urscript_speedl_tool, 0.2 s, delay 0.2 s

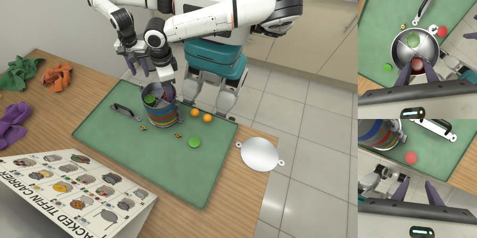R -229 597 627, 0 100 0, -97 0 23, 55. L -82 542 446, 0 100 0, -28 0 96, 40. Base. Camera 679, -6 85 52, 100 7 0

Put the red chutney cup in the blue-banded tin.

speedl(in_tool([0.000, 0.000, 0.000, 0.00, 0.00, 0.00]), a=5) # right
rq_move(146) # right
speedl(in_tool([-0.001, -0.003, 0.000, 0.00, 0.00, 0.00]), a=5) # left
rq_move(145) # left
set_base([0.000, 0.000, 0.00])
